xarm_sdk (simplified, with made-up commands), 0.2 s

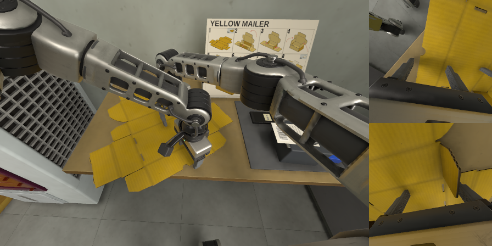R 510 -29 17, -22 -11 -97, 41 -91 1, 110. L 344 -48 28, 6 4 -100, 91 40 7, 80. Base. Head -6 50. Camera 115 -9 450, 64 -7 -77, -11 -99 0
right.set_servo_cartesian([510.4, -28.6, 17.3, 179.4, 14.0, 23.8])
right.set_gripper_position(848)
left.set_servo_cartesian([344.3, -47.6, 28.3, 175.9, -0.4, 113.5])
left.set_gripper_position(621)
base.move(0.0, 0.0, 0.0)
head.move(-6.0, 50.0)

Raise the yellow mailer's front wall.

right.set_servo_cartesian([507.1, -31.2, -4.8, 178.8, 14.2, 23.5])
right.set_gripper_position(850)
left.set_servo_cartesian([350.6, -45.2, 13.3, 176.1, -0.1, 113.5])
base.move(-0.1, 0.0, 0.0)
head.move(-6.1, 50.0)
